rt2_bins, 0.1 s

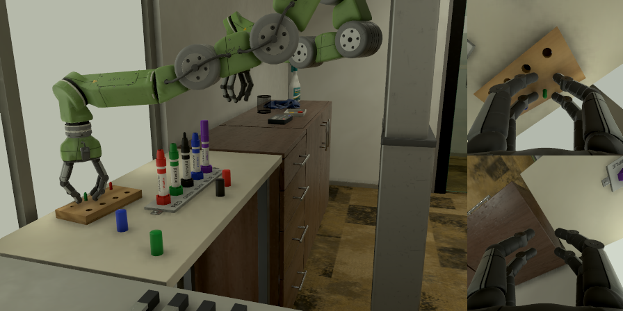R 442 -351 205, 0 0 -100, 50 87 0, 31, tips 19 -24 147, 18 24 146, -18 23 147, -18 -23 146. L 619 303 44, 0 0 -100, 71 71 0, 22, tips 19 19 147, 18 -19 147, -18 -19 147, -18 20 147. Base. Camera -64 1125 398, 33 -91 -25, -94 -33 -2

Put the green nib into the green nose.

0 128 128 128 128 128 128 192 128 128 128 128 128 128 128 128 128 128 128 128 128 128 127 128 128 128 210 128 128 128 128 128 128 128 128 128 128 128 128 128 128 128
